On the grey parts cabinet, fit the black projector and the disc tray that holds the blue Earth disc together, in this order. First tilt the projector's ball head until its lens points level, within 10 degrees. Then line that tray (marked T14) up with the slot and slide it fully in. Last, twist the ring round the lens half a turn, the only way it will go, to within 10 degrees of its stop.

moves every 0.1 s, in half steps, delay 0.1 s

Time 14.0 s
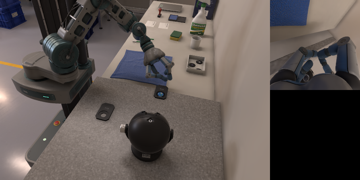C542 R543644431549560437537420453010t500501651i521500624m500531657r479500624e466560457

hold
Rt500484505m500493501
Rt500489500m500488498
Rt500488500m500487497
Rt500485502m500486495
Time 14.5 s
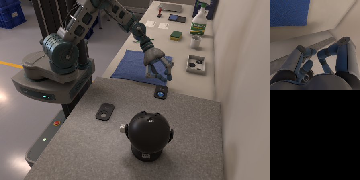C542 R543644431549560437537420453014t500490653i521500624m500523657r479500624e466560457

Rt500481504m500487495
Rt500480504m500488495
Rt500481503m500488495
Rm500489495
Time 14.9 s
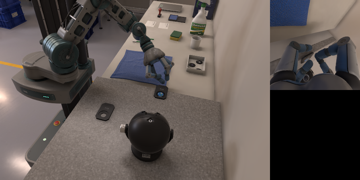C542 R543644431549560437537420453020t500469657i521500624m500508651r479500624e466560457

Rm500489495
Rt500498500m500492496
hold
hold
